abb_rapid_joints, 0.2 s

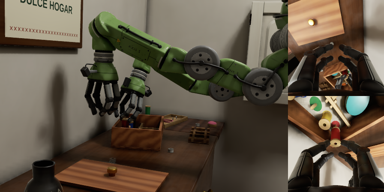R joints -18 28 38 52 154 124 8, 643 55 116, 20 36 -91, -88 47 -1, 24, tips 19 -21 147, 18 19 147, -18 13 145, -18 -14 145. L joints 5 36 60 17 119 149 -83, 639 247 169, 0 0 -100, 96 -29 0, 13, tips 18 14 146, 18 -15 146, -18 -15 146, -18 14 147. Torso joints 834. Base. Camera 213 1164 359, 30 -94 -14, -95 -31 5
T_ROB_R: MoveAbsJ [-17.6,28.3,38.0,52.3,153.6,124.0,7.6], vmax, fine, tool0;
T_ROB_R: g_MoveTo 23.8;
T_ROB_R: Set_thumb [18.8,-20.7,147.0];
T_ROB_R: Set_index [18.4,19.1,146.7];
T_ROB_R: Set_middle [-18.4,13.4,145.2];
T_ROB_R: Set_ring [-18.4,-13.8,145.1];
T_ROB_L: MoveAbsJ [5.1,36.3,60.4,16.7,119.0,149.2,-83.3], vmax, fine, tool0;
T_ROB_L: g_MoveTo 12.8;
T_ROB_L: Set_thumb [18.4,14.3,146.4];
T_ROB_L: Set_index [18.4,-14.5,146.2];
T_ROB_L: Set_middle [-18.4,-14.7,146.3];
T_ROB_L: Set_ring [-18.4,14.3,146.7];
Set_torso [833.8];
Set_base [0.0,0.0,0.0];

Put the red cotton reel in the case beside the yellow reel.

T_ROB_R: MoveAbsJ [-17.5,27.1,36.8,53.4,155.1,121.4,8.6], vmax, fine, tool0;
T_ROB_R: g_MoveTo 9.3;
T_ROB_R: Set_thumb [18.8,-15.3,145.3];
T_ROB_R: Set_index [18.4,12.7,144.6];
T_ROB_R: Set_middle [-18.4,13.3,145.3];
T_ROB_R: Set_ring [-18.4,-13.4,145.5];
T_ROB_L: g_MoveTo 12.4;
T_ROB_L: Set_thumb [18.4,13.6,146.3];
T_ROB_L: Set_index [18.4,-14.6,146.2];
T_ROB_L: Set_middle [-18.4,-14.8,146.3];
T_ROB_L: Set_ring [-18.4,14.3,146.6];
Set_base [0.0,0.1,0.0];
